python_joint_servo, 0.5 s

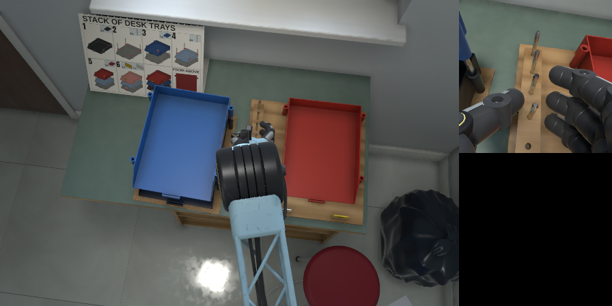R joints -21 73 -3 97 21 -41 80, 857 192 116, 78 0 -63, 8 -99 11, 23, tips 0 -25 175, 30 23 178, 0 22 178, -30 22 179. Torso joints 752. Camera 283 157 1522, 33 7 -94, 21 -98 0
arm.servo_j([-0.361, 1.274, -0.050, 1.692, 0.372, -0.707, 1.405])
arm.gripper.move(0.023)
arm.move_thumb(0.000, -0.025, 0.175)
arm.move_index(0.030, 0.023, 0.178)
arm.move_middle(0.000, 0.022, 0.178)
arm.move_ring(-0.030, 0.022, 0.179)
torso.move(0.752)

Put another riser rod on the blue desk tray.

arm.servo_j([-0.359, 1.322, -0.046, 1.656, 0.375, -0.724, 1.402])
arm.gripper.move(0.017)
arm.move_thumb(0.000, -0.022, 0.175)
arm.move_index(0.030, 0.020, 0.178)
arm.move_middle(0.000, 0.020, 0.178)
arm.move_ring(-0.030, 0.019, 0.177)
